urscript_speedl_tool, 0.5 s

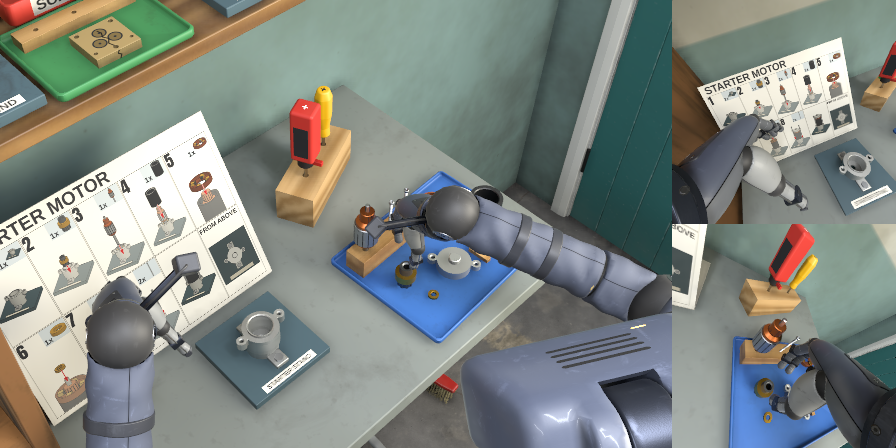R 125 1052 872, 0 100 0, -23 0 97, 40, tips 15 19 124, 24 74 125, 6 75 125, -10 40 66, -21 39 60. L -228 937 649, 28 92 27, 69 0 -73, 96, tips 15 12 123, 21 -106 124, 4 -106 125, -13 -107 122, -28 -104 102. Base. Camera 1145, 1 75 66, 100 -1 0

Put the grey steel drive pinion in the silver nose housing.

speedl(in_tool([0.001, -0.001, 0.072, 0.01, -0.01, -0.01]), a=5) # right
rq_move(148) # right
set_thumb([0.000, 0.000, 0.000]) # right
set_index([0.000, 0.000, 0.000]) # right
set_middle([0.000, 0.000, 0.000]) # right
set_ring([0.000, 0.000, 0.000]) # right
set_little([0.000, 0.000, 0.000]) # right
speedl(in_tool([0.000, 0.000, 0.000, 0.00, 0.00, 0.00]), a=5) # left
rq_move(0) # left
set_thumb([0.000, 0.000, 0.000]) # left
set_index([0.000, 0.000, 0.000]) # left
set_middle([0.000, 0.000, 0.000]) # left
set_ring([0.000, 0.000, 0.000]) # left
set_little([0.000, 0.000, 0.000]) # left
set_base([0.000, 0.000, 0.000])
